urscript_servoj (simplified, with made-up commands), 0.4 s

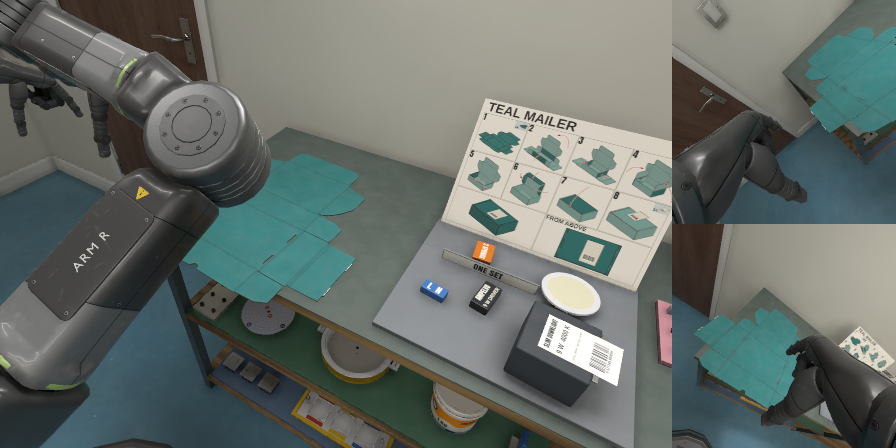R joints 128 15 -79 100 -95 100 -95, 436 25 1118, 0 0 -100, 100 0 0, 68, tips 15 -10 124, 16 103 124, 6 44 75, -10 40 66, -21 39 59. L joints 80 71 -37 113 80 -94 29, 458 352 1046, 1 0 -100, -99 12 -1, 68, tips 15 10 124, 16 -103 124, 6 -44 74, -10 -40 67, -21 -39 60. Torso joints 205. Base. Camera 90 -559 1441, 66 38 -65, 52 -86 3
right: servoj([2.2317, 0.2584, -1.3834, 1.7535, -1.6527, 1.7432, -1.6627])
right: rq_move(74)
right: set_thumb([0.015, -0.010, 0.124])
right: set_index([0.016, 0.103, 0.124])
right: set_middle([0.006, 0.044, 0.075])
right: set_ring([-0.010, 0.040, 0.066])
right: set_little([-0.021, 0.039, 0.059])
left: servoj([1.4043, 1.2410, -0.6388, 1.9779, 1.3912, -1.6438, 0.5010])
left: rq_move(73)
left: set_thumb([0.015, 0.010, 0.124])
left: set_index([0.016, -0.103, 0.124])
left: set_middle([0.006, -0.044, 0.074])
left: set_ring([-0.010, -0.040, 0.067])
left: set_little([-0.021, -0.039, 0.060])
set_torso([0.205])
set_base([0.000, 0.000, 0.0000])

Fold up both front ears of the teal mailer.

right: rq_move(145)
right: set_thumb([0.015, 0.009, 0.117])
right: set_index([0.015, 0.082, 0.112])
left: servoj([1.2162, 1.1524, -0.6916, 1.9973, 1.3912, -1.3828, 0.2627])
left: rq_move(144)
left: set_thumb([0.015, -0.009, 0.117])
left: set_index([0.016, -0.082, 0.112])
left: set_little([-0.022, -0.039, 0.060])
set_base([0.000, 0.000, -0.0001])
